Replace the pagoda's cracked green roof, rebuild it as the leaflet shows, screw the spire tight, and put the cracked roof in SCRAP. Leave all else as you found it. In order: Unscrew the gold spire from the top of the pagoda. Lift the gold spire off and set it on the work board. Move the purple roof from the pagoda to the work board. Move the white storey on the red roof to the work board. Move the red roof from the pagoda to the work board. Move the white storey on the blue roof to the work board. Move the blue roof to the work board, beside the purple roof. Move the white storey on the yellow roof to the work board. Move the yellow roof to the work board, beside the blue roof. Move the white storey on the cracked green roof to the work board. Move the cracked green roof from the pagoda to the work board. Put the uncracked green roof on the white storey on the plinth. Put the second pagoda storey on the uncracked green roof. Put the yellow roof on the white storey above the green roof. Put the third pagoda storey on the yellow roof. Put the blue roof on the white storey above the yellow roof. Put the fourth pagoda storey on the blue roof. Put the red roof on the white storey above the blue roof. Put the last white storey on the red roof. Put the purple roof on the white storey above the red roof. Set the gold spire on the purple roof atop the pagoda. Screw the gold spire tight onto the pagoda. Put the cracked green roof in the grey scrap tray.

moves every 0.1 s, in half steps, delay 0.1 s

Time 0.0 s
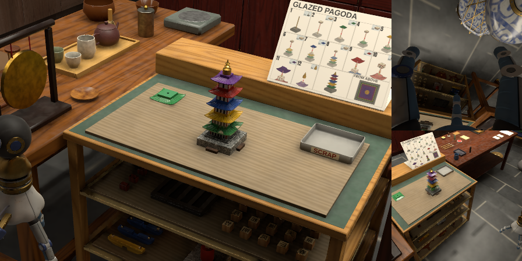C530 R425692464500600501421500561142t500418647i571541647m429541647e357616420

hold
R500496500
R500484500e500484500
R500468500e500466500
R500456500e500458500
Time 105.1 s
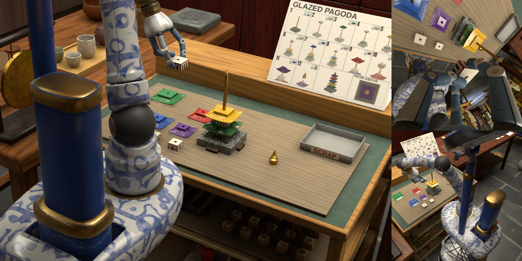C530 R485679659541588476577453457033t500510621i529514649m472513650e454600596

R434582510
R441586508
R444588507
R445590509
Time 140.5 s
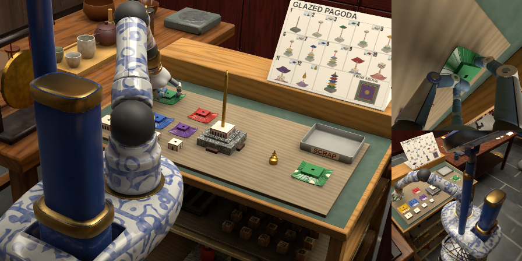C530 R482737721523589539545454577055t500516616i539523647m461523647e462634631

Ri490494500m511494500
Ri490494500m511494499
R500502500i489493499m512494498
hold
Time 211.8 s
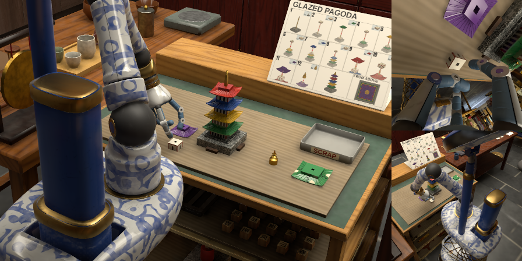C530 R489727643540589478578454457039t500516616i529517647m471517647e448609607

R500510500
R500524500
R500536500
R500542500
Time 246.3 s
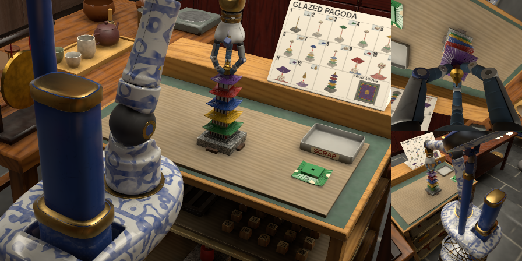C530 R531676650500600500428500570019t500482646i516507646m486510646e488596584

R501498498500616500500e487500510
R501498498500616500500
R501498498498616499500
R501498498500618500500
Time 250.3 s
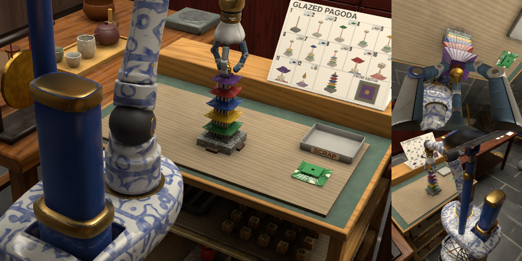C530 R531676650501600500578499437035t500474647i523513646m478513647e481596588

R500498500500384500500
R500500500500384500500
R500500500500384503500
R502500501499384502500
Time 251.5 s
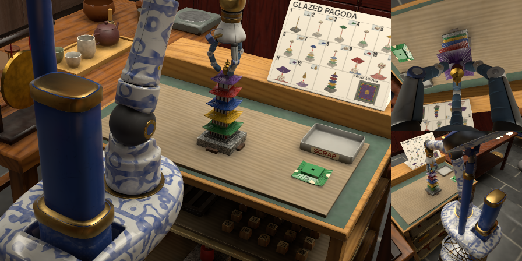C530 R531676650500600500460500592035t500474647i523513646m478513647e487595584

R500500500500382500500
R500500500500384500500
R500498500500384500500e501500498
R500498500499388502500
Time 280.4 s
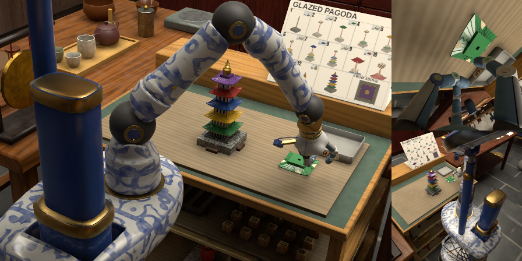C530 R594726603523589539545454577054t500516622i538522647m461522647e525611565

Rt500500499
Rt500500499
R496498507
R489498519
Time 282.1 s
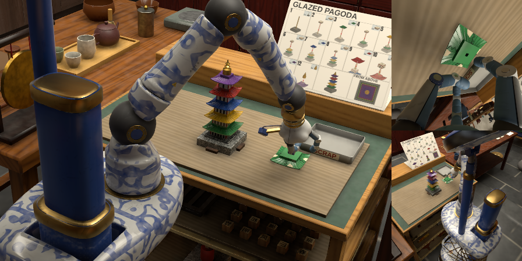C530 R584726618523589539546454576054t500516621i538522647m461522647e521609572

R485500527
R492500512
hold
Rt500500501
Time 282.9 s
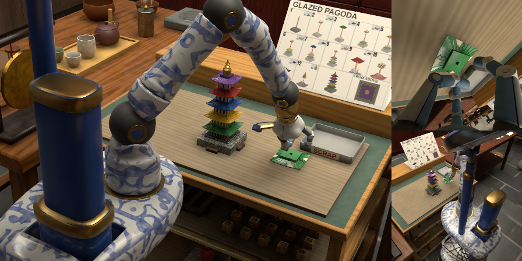C530 R581727624523589540544454577054t500517622i538522647m461522647e520609574

R500540500
R500542500
R500534500t500500498
R500520500
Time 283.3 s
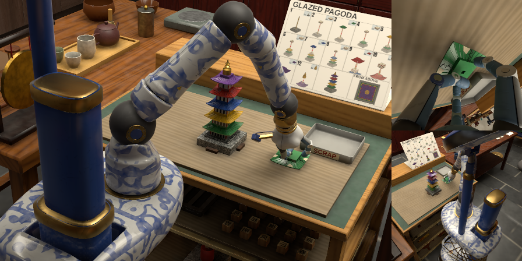C530 R581736624522589540544454577054t500517623i538522647m461522647e527615572

Rt500500498
Rt500500499
Rt500500499
hold
Ri490494500m511494500
hold
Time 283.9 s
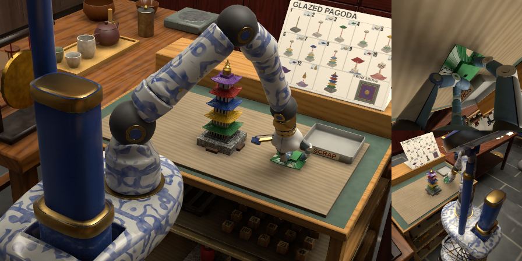C530 R581737624523589540544454577052t500517620i537521647m463521647e528615572

Rt500500501i490494500m511494500
R500502500i489495499m511494499
Rt500500502i488495499m512494499
hold
Rt500499502
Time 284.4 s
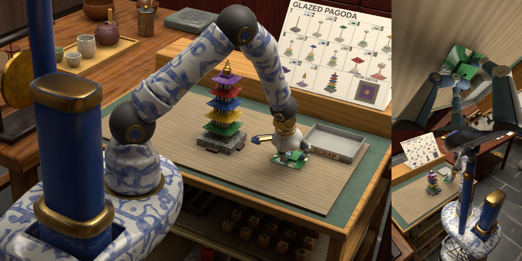C530 R581737624523589540544454577045t500517621i534518648m467518648e528615571

Rt500499502i488496498
hold
hold
hold
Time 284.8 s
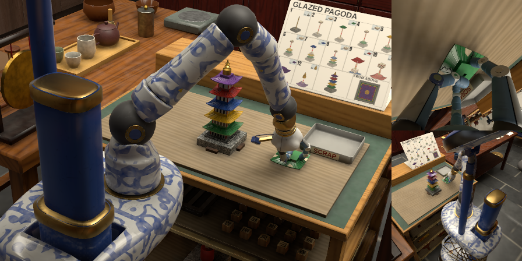C530 R581737624523589540544454577044t500516624i533518649m467518649e528615571

R503486500
R507464504
R522438514
R539426525
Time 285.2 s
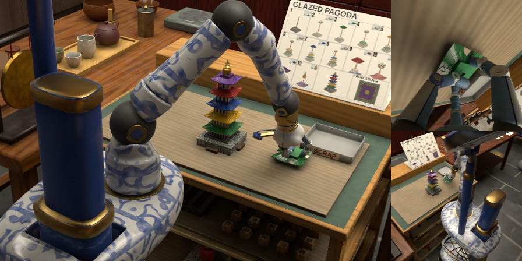C530 R583732625523589540544454577042t500516624i533516648m468514649e525613573

R561444539
R581472550
R588490557e532554558
R588496557e536564554
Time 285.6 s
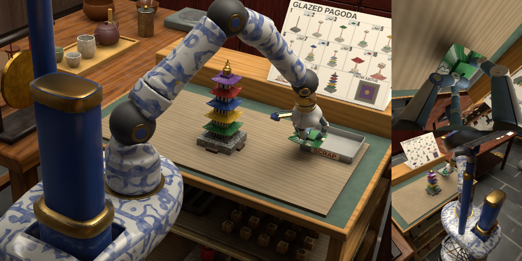C530 R599721636522589539544455577042t500516624i533515648m468514649e524618587

R588500557500502497500e542574543
R587506553e544582535
R569508543
R548508530
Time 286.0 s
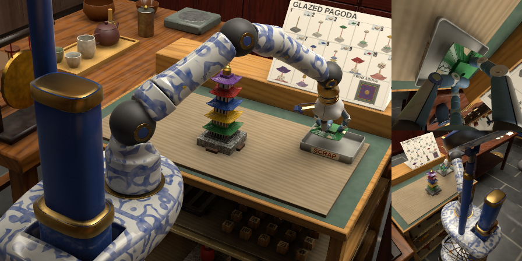C530 R616722648522590538545456578042t500516624i533516648m468514649e533635595

R524504515
hold
hold
hold
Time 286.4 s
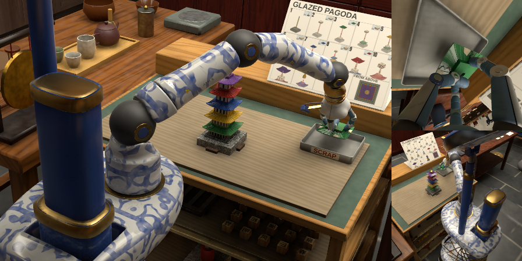C530 R619723650523589539545455577042t500516624i533515648m468514649e535639596

R502514494500498500500
R502530488499496502500
R502542491
R500544497
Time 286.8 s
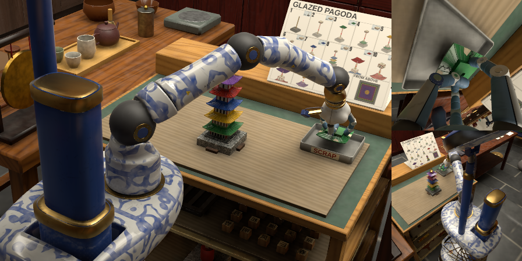C530 R620728648521590539544456578042t500516624i533515648m468514649e536641595

R498536499
R498524499
hold
R500502500
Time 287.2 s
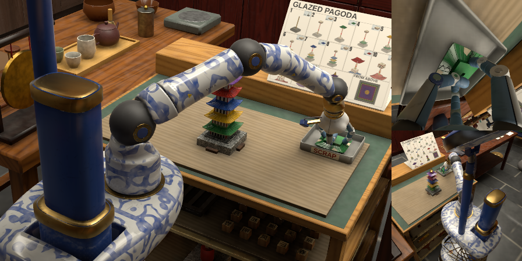C530 R620735648522590539543456578042t500516624i533516649m468514649e538645596

hold
hold
Ri511506500m489506500
Ri512507500m488507500
Rt500501497i512507500m487507500
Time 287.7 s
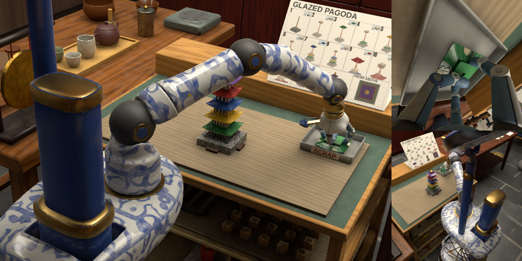C530 R620735648522590539543455578051t500516624i539519649m462518649e538645596

R500500500499500502500i505504499m494505499
Ri498501498m501502498
Rt500500498i495500498m505501498
hold
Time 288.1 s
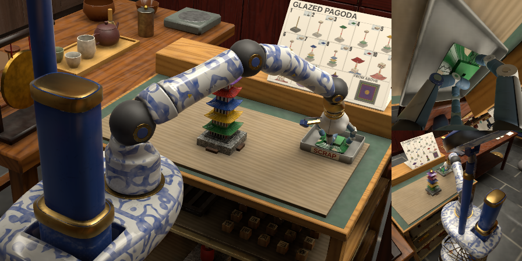C530 R620735648521590538544456579059t500517621i542522647m458522648e538645596

hold
hold
R500480500t500500501
R498456499
R495430496t500500501
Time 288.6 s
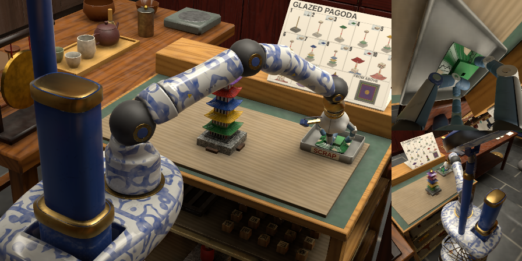C530 R620733648521590538544456579055t500517620i540522647m461522647e538644596

R493412489t500500501
R487406476500500500500t500500502
R479406463
R474410457t500499502
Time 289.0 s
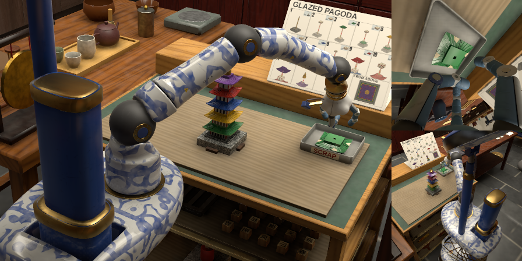C530 R617713644522590539543456578055t500517622i539522647m461522647e531628591

R475416455
R480434465t500500498
R487454476e480474493
R495478488t500500497
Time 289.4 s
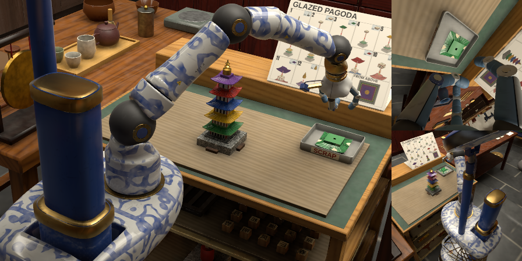C530 R613697636522590539543455578055t500516622i539522647m461522647e524618587

hold
R500500500t500500499
hold
Rt500497504i511507500m489507500
Rt500485514i513508500m487508500
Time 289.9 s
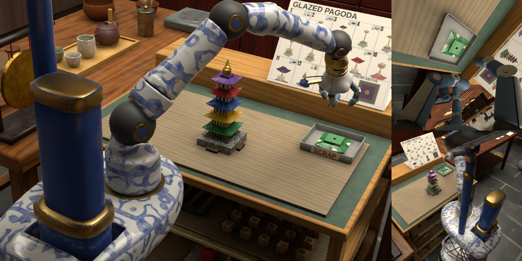C530 R612695635521590539544456579055t500516620i539522647m461522647e524618587

Rt500489507i510506501m489507501
Rt500487509i507504501m493504501
Rt500476516i505503501m495503501
Rt500476516i505503501m495503501
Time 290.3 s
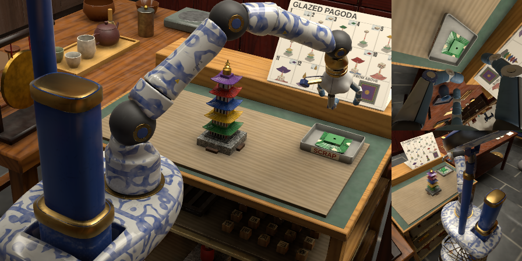C530 R612695635521590538544456579066t500504630i551530647m448530648e524618587

Rt500474514i505503501m494503501
Rt500471509i505503500m494503500
Rt500472506i506503500m494503500
Rt500475502i506503500m494504500
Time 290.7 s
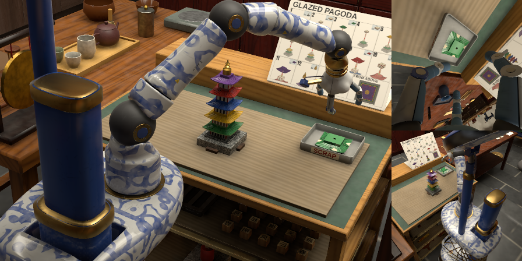C530 R612695635521590538544456579097t500467650i559534648m440534649e524618587

Rt500476499i505503499m494504499
Rt500476497i505503499m494504499
Rt500482498i506503499m494504498
Rt500487498
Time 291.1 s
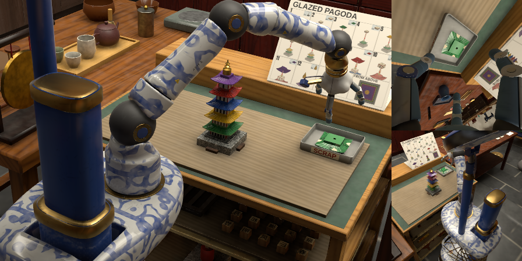C530 R612695635521590538544456579128t500437650i565537648m433539648e524618587

Rt500492499i504503499
Rt500493499
Rt500494499i502501500m499500500
Rt500493498i501501500
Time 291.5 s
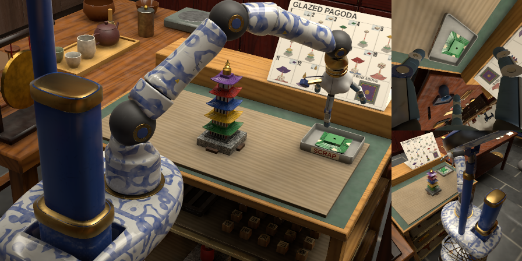C530 R612695635521590538544456579141t500426649i570540647m430541647e524618587

Rt500494498
hold
hold
hold
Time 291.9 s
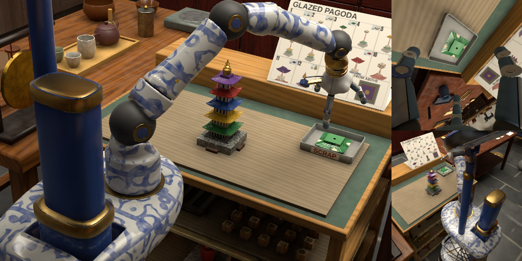C530 R612695635521590538544456579142t500419647i571541647m429541647e524618587

hold
hold
hold
hold
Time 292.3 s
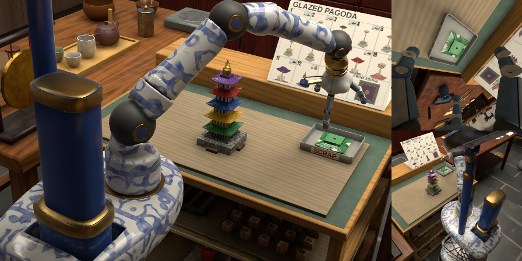C530 R612695635521590538544456579142t500418646i571541647m429541647e524618587

done
